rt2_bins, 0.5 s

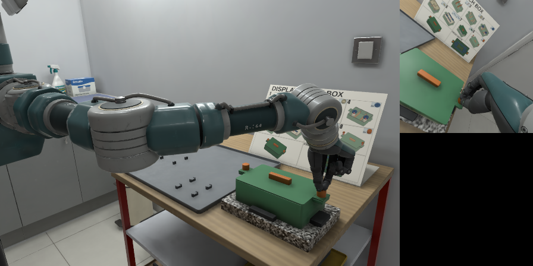R 414 -697 125, 1 0 -100, 99 -12 1, 0, tips 15 40 124, 23 49 124, 6 48 124, -10 40 62, -21 39 56. Base. Camera -191 -854 434, 73 61 -30, 63 -78 -4

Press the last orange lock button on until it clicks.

0 129 127 134 128 127 127 254 129 134 126 127 125 127 127 125 126 128 128 125 128 129 127 128 128 128
